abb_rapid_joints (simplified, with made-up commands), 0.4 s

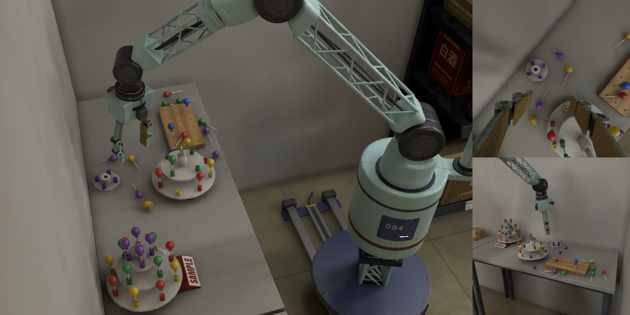R joints 85 41 83 -4 49 42, 88 -910 170, -4 -11 -99, -82 58 -3, 92. Torso joints 50. Base. Camera 1372 -430 1397, -72 -7 -69, -11 99 0
MoveAbsJ [85.3,41.3,83.4,-3.8,49.3,42.5], v10, fine, tool0;
g_MoveTo 92.2;
Set_torso [50.1];
Set_base [0.0,0.0,0.0];

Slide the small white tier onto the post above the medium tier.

MoveAbsJ [85.5,45.4,80.3,-2.6,45.3,23.9], v150, fine, tool0;
